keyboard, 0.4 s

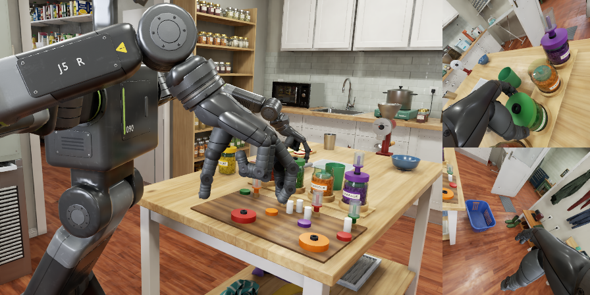R 35 164 473, 0 100 0, 100 0 1, 91, tips 15 -6 124, 24 100 125, 6 100 125, -10 41 66, -21 39 60. L 301 344 1387, 0 100 -1, -98 -1 -22, 73, tips 15 -4 125, 23 -92 126, 6 -92 125, -10 -43 56, -22 -42 50. Base. Camera 480, 1 21 98, 100 -3 0

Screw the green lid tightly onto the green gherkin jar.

R> w1 L> a1 s5 k6 e33 j1 x14
